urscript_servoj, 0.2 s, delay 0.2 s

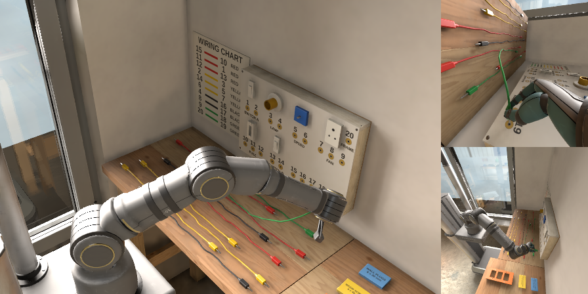R joints 28 55 3 70 -116 -59 9, 637 -110 131, 70 3 -71, -4 100 0, 1, tips 13 31 105, 14 50 106, 6 38 52. Torso joints 575. Base. Camera -183 -690 993, 52 64 -57, 77 -63 0
servoj([0.4816, 0.9535, 0.0525, 1.2145, -2.0255, -1.0313, 0.1515])
rq_move(252)
set_thumb([0.013, 0.031, 0.105])
set_index([0.014, 0.050, 0.106])
set_middle([0.006, 0.038, 0.052])
set_torso([0.575])
set_base([0.000, 0.000, 0.0000])

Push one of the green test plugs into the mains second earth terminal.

servoj([0.4713, 0.9801, 0.0473, 1.1673, -2.0312, -1.0374, 0.1744])
rq_move(255)
set_thumb([0.014, 0.041, 0.101])
set_index([0.015, 0.040, 0.103])
set_middle([0.006, 0.038, 0.053])
